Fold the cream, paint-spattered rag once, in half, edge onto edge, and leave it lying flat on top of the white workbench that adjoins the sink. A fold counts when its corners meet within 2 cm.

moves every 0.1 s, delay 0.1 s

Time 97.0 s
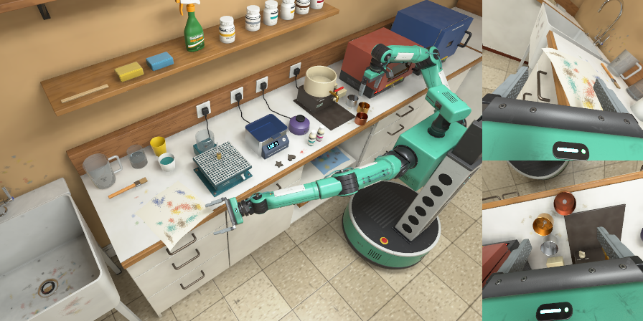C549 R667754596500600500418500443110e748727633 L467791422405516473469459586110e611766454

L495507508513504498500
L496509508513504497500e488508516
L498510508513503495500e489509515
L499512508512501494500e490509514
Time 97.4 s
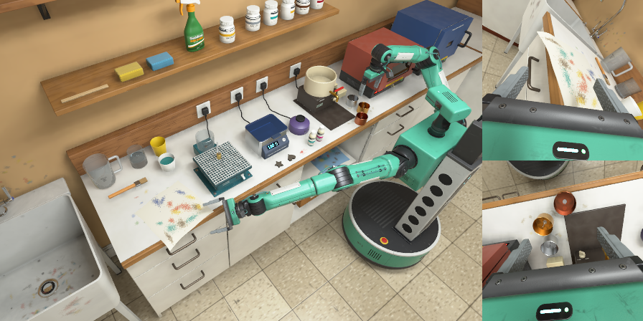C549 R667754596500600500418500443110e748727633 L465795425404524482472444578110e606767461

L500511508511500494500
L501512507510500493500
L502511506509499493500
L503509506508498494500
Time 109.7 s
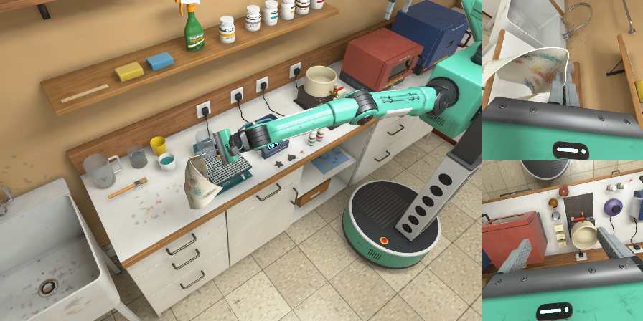C549 R667654596500600500418500443110e749627633 L464700431408539497468432566002e603672464

hold
hold
hold
R506501506499502501500 L510495508500502501500
R509502511499504501500 L516493515499504501500
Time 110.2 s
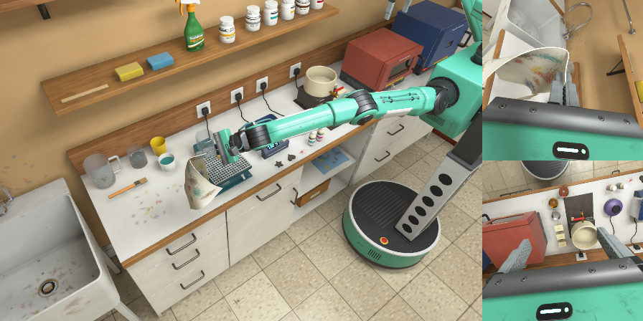C549 R667654596500600500418500443110e749627633 L464700431408539497468432566002e603672464

R513502515499505502500 L521489518499505501500e517468490
R513502515498506502500 L521490517499505501500e515474493
R512504517498507502500 L523491520499505502500e518476489
R515506522498509502500 L528491528499507502500e527476480
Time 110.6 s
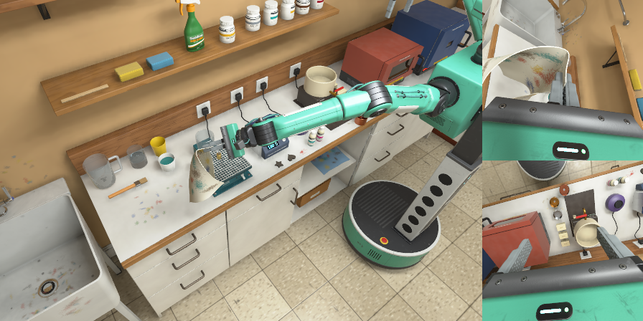C549 R671655602498600498414497449110e754627638 L470697438407538502474432568002e611659459

R519507527497512503496 L535488534498510502500e533477473
R524507530497514504500 L540484538498511503500e535482470
R525508530497514504500 L542484539498511503500
R523508529497514504500 L541486540498511503500
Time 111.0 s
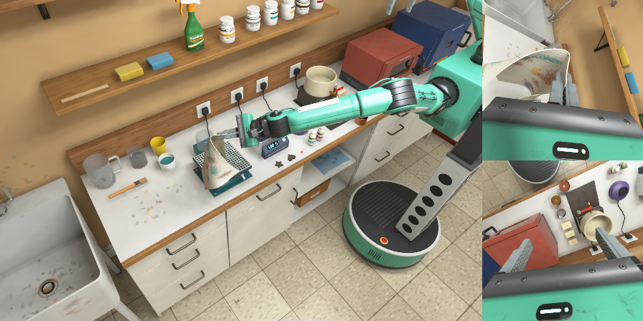C549 R677659613494600495407492464106e766630647 L483694451407535512485433573002e625649448

R521508528498514503500 L539488539498511503500
R521508526498514503500 L538488539498512503500
R521508524498514504497e531507511 L538488539497512502500
R523508523498514504500e532507509 L540488540497512502500
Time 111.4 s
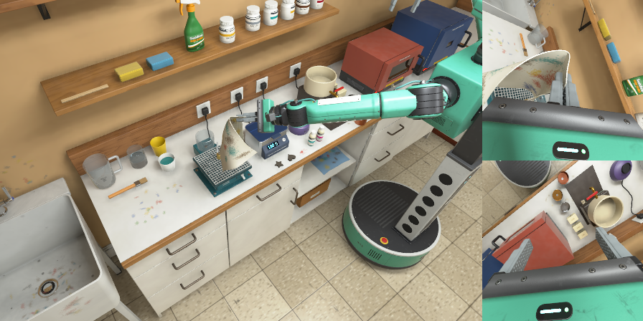C549 R686662625487599493402486484106e779634654 L499688468409531526499435576002e639646438

R523507523498514504500e531508508 L541487541497512502500
R523508523498514503500e529509508 L540488540498512501500
R522508522498514503500e529510507 L539489540497513501500
R521509520498514504500e529510506 L540490541497513500500
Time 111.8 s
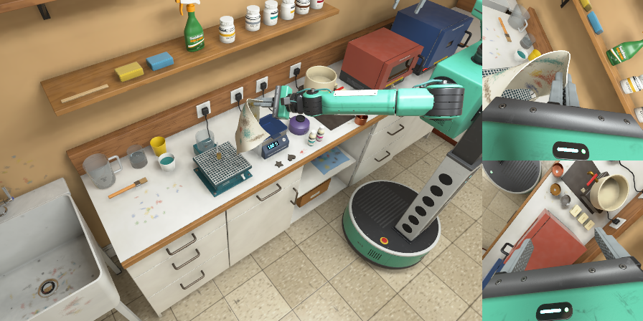C549 R695666635481598493402481505103e793638658 L515684485413530539513438577002e649642434

R521509520498514504496e530511505 L541490542496513499500
R523508520498513504500e530512504 L540489542496514499500
R524509520497514504500e530513503 L539489542496514499500
R523510519497514504500e530514502 L539489542496514499500
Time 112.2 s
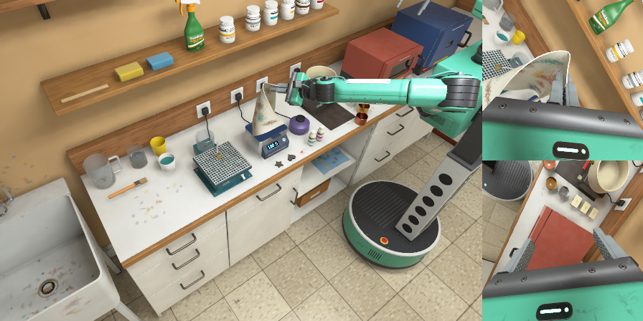C549 R703670643474596495406476525099e806642660 L531680503422533553527442577002e656635436

R522510518497514504500e529514501 L539489542495513498500
R523510518496513504500e529516501 L539490542494514498500
R524510518496513504496e530517500 L540490542494514498500
R524511518496513504500e530518499 L541490542494514498500e507489509
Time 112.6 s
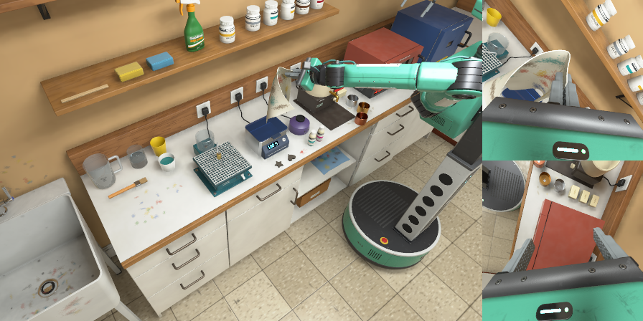C549 R712674651467594496415473545099e819649661 L547676521434540564540446574002e661627442

R523511517495513505496 L541491541494513498500e503498501
R524511516494512505500 L541492538495513499500e500501498
R524512516494512506500 L541493537495513499500e499500500
R524513516493511506500 L543494536494513499500e498500501
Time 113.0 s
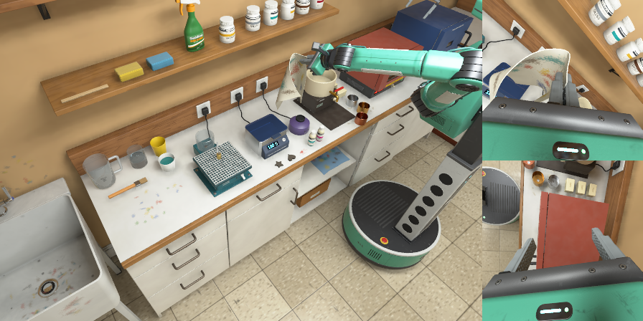C549 R722679659460592496427471562094e832657660 L563673539448547572553452570002e664624444

R524514516492510507497 L543495535493512500500e498499503
R524514516491508507500 L544497534494512500500e497499503
R521512513492507507500 L540498529495510500500e496500502
R513506507 L524499515497506500500e492506496
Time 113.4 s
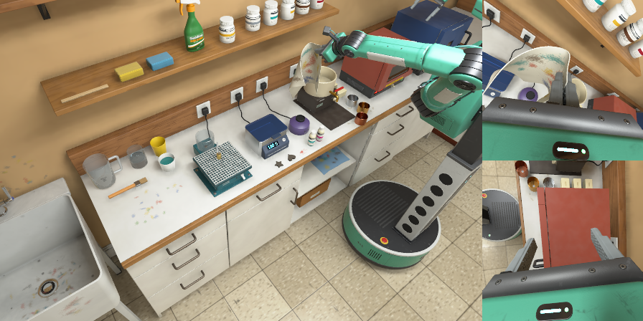C549 R731686666451587492440473575091e845668658 L581671554462554575564457564002e664623445

L508499503e489511491
R499498497500500500500 Le487514489
Le487515490
Le487515490
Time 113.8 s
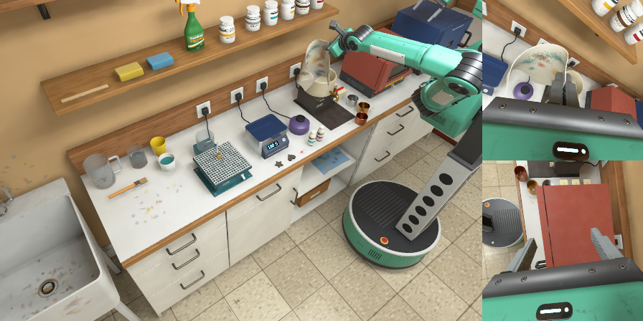C549 R735687668447584490443474578091e849672656 L587670558466556575567459561002e661626443

Le487516490
Le486516491
L501499499e485518491
L500499498e484519491
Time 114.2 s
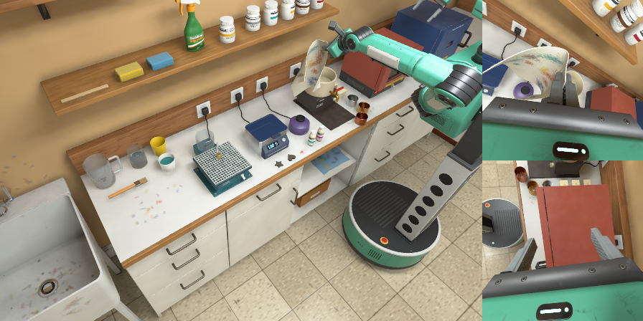C549 R735687668447584490443474578091e849672656 L587671558466556575567459561002e656633438

Le483521491
Le482522492
Le481524493
Le480525493
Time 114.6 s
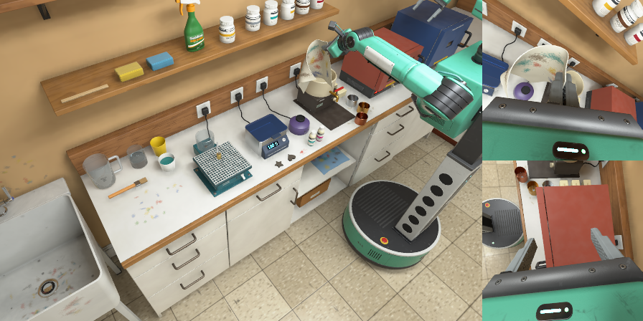C549 R734687668447584490443474578091e849672656 L587671558466556575568459561002e649642434

L501499498e480527494
Le479528496
Le478530498
Le477531499
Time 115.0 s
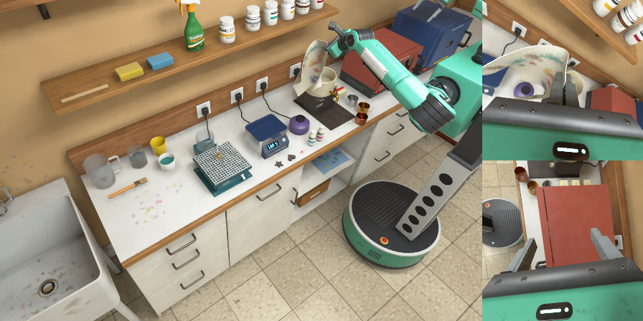C549 R734687668447584490443474578091e849672656 L587671558466556575568459561002e641653431

Le476532501
L501499499e477531503
Le477532505
Le477533507
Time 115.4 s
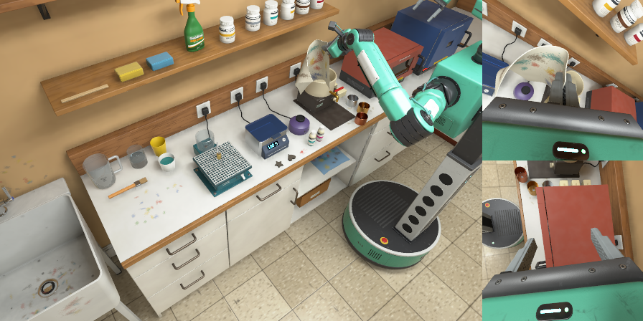C549 R734687668447584490443474578091e849672656 L587670558466556575568459561002e631666431

L501499499e478531509
Le480529510
L501499498e482526511
Le484525510
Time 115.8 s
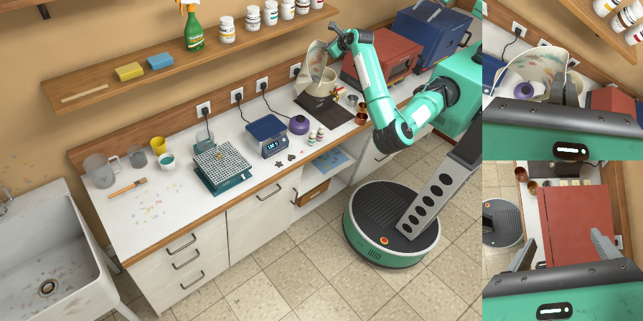C549 R734687668447584490443474578091e849672656 L587670558466556575568459561002e623679434

L501499499e485522511
L501500499e488517510
Le490515508
Le491513508
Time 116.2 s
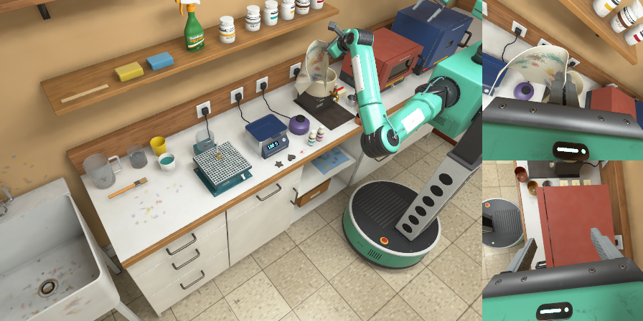C549 R734687668447584490443474578091e849672656 L587670558466556575568459561002e617688438

Le492511507
Le492509508
Le493508507
Le494508505
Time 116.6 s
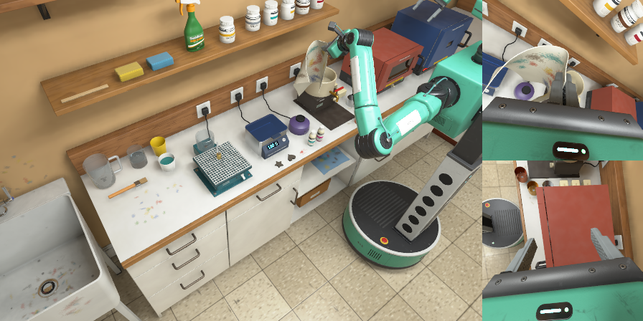C549 R734687668447584490443474578091e849672656 L587671558466556575568459561002e614693441

Le494507505
L501499499
Re499500501 Le496505505
hold
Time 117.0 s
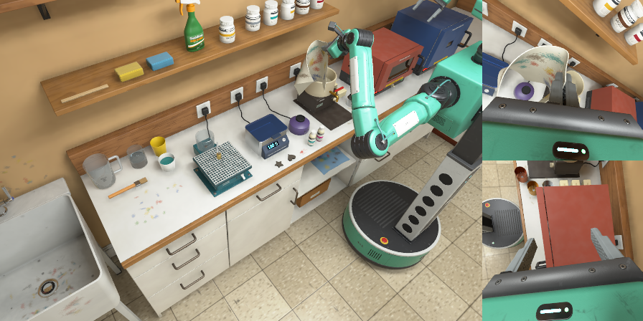C549 R734687668447584490443474578091e849672656 L587670558466556575568459561002e613696443

R504502501499501501500 L508499504500501501500e494502507
R513507506495502505500 L526500515497505501500
R521512509491503508500 L542499526495508502500
R526514509489502510500 L550499530494509503500
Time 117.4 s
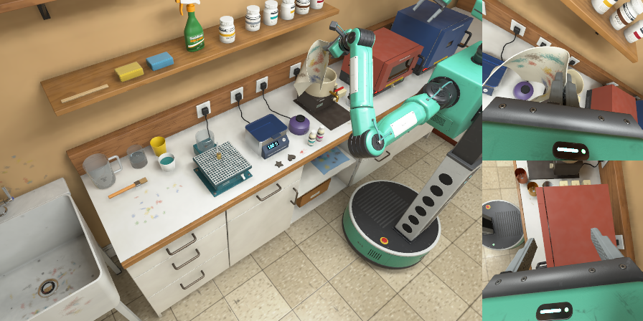C549 R736689669445583489445474579091e852675655 L590671561468557575570461560002e610696446

R526514506489501510500 L551500530494509503500e480486535
R526513501489500510500 L550500527494509503500e481481538
R525513497489499510500 L549500525494509503500
R525513495489498510500 L549501525495509504500
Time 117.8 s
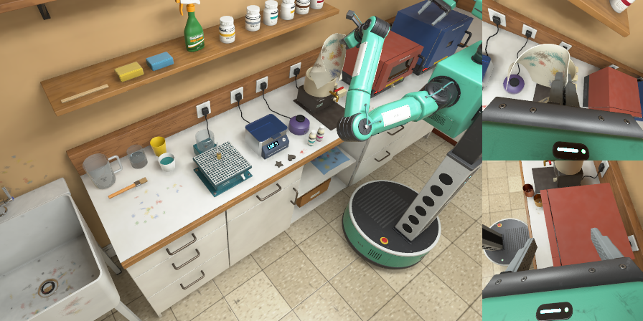C549 R746695672434571477450480584091e863687648 L611671573474563574578469554002e601690461

R524512494490498510500 L550501525495509504500
R525512493490498510500 L550501524495509505500
R526512491490497510500 L549501523494510505500
R526512489490496510500 L550501523494510505500e495473554
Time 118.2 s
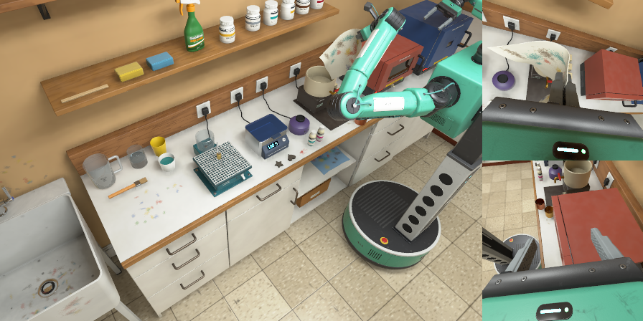C549 R757700670425557466450486586091e872696639 L632672584480567571586478545002e595682481

R525512488490496510500 L550501522494511505500e500471555
R525512486489497510500 L551502521493513506500e504472556
R525511485490497510500 L548503519492515506500e507475553
R525512484490496510500e511517477 L544503516492516506500
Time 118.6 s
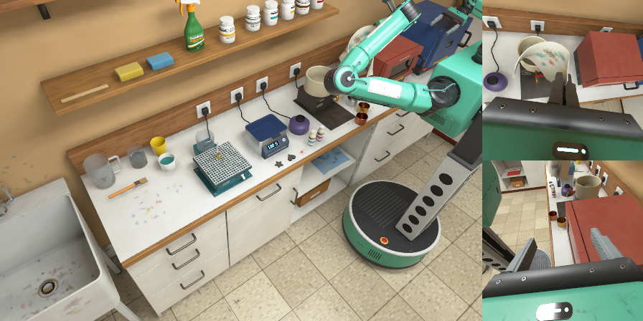C549 R767706665420539455448491585091e879703629 L652672594485572567594489532002e594670504

R525512484490496510500 L540503513492516506500
R525512482490497510500 L536505511492516506500
R526513481490497509500 L534506509492516505500
R526513480490497509500 L533507508492516504500
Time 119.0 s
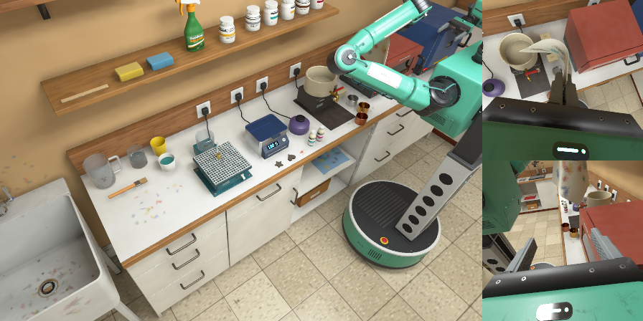C549 R778711659418519447445496583091e884710618 L670674601493580560599501511002e598662523

R521511482491498508500 L532508507491517504500
R511505489495499505500 L530509506491517504500
L529510505492517504500
R499499499 L528511505492516504500
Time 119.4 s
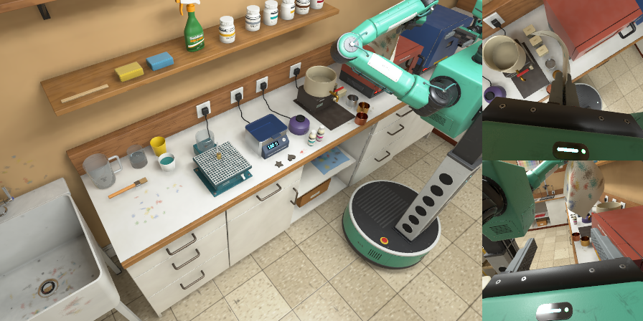C549 R787716653418503443443500582091e886714609 L684678605501587550599507486002e604659538

L527512503492516503500
L526512502492517503500
L525512500492517503500e515498524
Re499503502 L524513499491517504500e516495522
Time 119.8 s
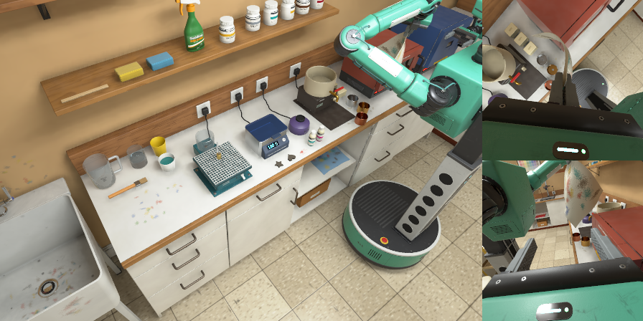C549 R787716653418503443443500582091e886714609 L695683607507592538592509462002e609659551

L523514498491517504500e516499523
L521514498491517503500
L519514497492516503500
L518515495492516503500
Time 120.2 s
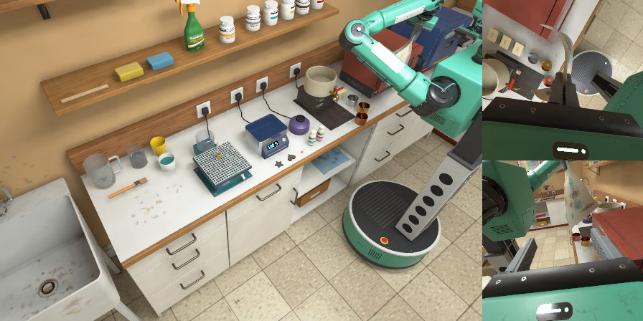C549 R787716653418503443443500582091e886715609 L705689607509597523580507440002e616659561

L517516493492516504500
L516516491491517504500
L513514492493514503500
L507508494496508502500
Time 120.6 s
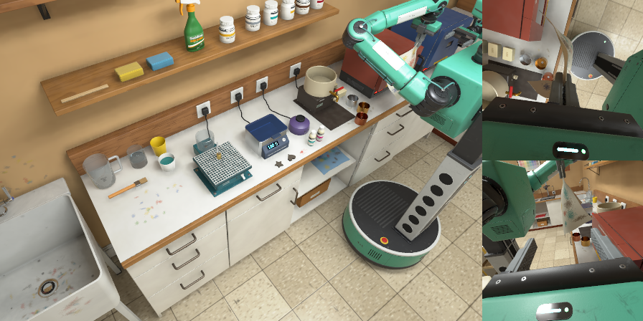C549 R787716653418504443443500582091e886715609 L712696606508599509563502422002e622662570

hold
hold
hold
hold
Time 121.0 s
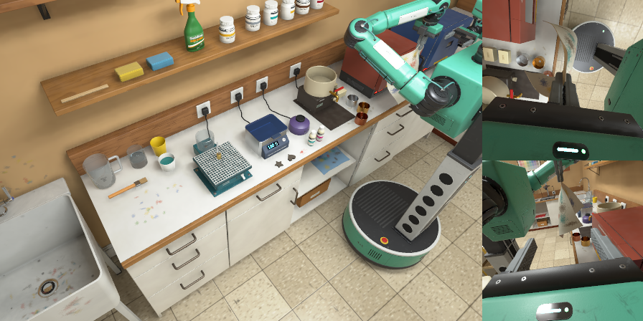C549 R787716653418504443443500582091e886715609 L714698604507600505557500418002e624663573

hold
L499500498
R498499498 L498501497
hold
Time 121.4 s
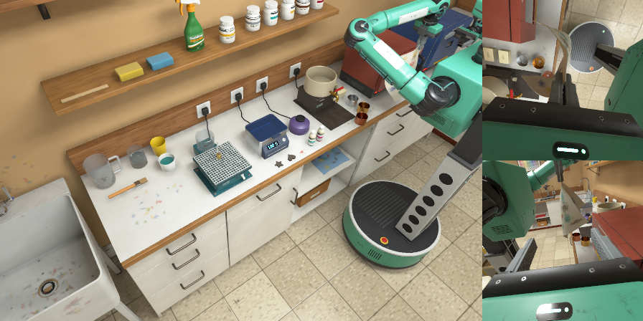C549 R787716653418503443443500582091e886715609 L714698604507600505557500418002e624663573

hold
R500499498
hold
hold
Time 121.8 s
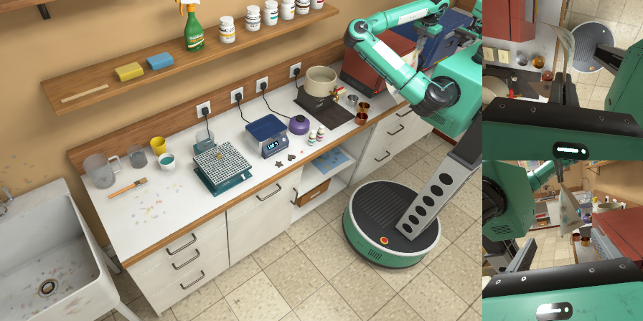C549 R786716653418504443443500582091e886715609 L714699604507600505557500418002e624663572

L499499498
hold
hold
hold
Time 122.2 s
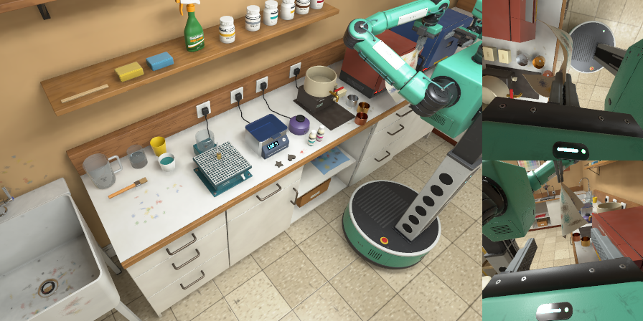C549 R786716653418504443443500582091e886715609 L714699604507600505557500418002e624663572

hold
hold
hold
hold
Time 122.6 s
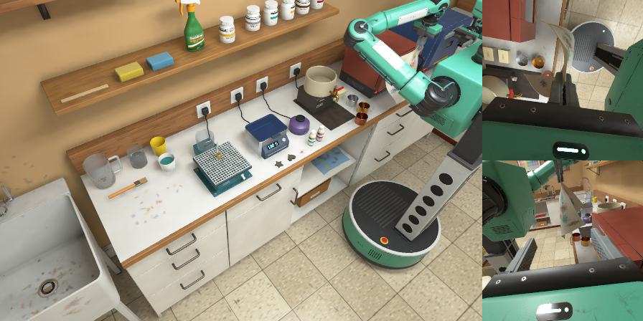C549 R786716653418504443443500582091e886715609 L714699604507600505557500418002e624663572

hold
hold
hold
hold
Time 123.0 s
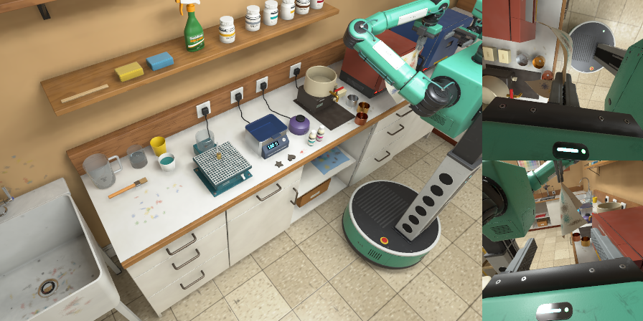C549 R786716653418504443443500582091e886715609 L714699604507600505557500418002e624663572

hold
hold
hold
hold
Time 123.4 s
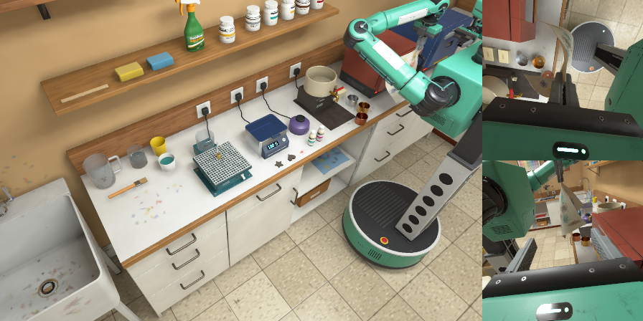C549 R786716653418504443443500582091e886715609 L714699604507600505557500418002e624663572

hold
hold
hold
hold
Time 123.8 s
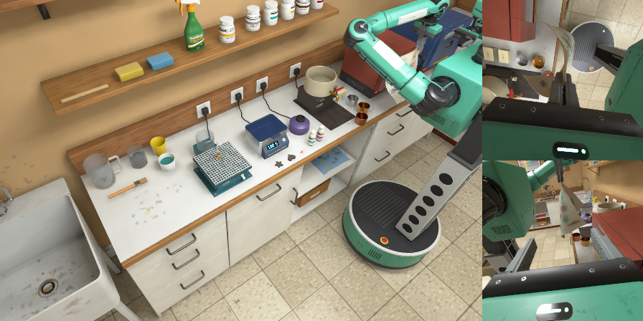C549 R786716653418504443443500582091e886715609 L714699604507600505557500418002e624663572

hold
hold
hold
hold
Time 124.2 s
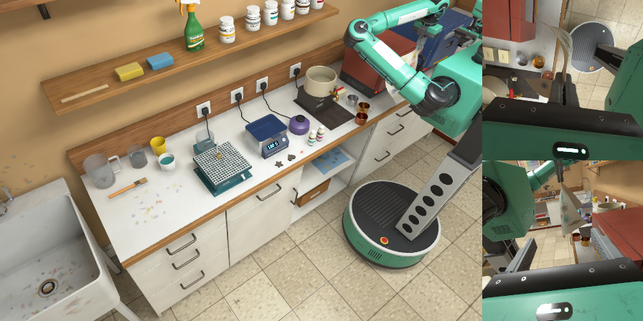C549 R786716653418504443443500582091e886715609 L714699604507600505557500418002e624663572

hold
hold
hold
hold
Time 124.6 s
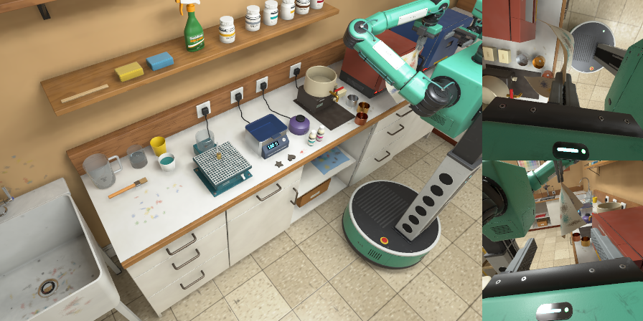C549 R786716653418504443443500582091e886715609 L714699604507600505557500418002e624663572

hold
hold
hold
hold
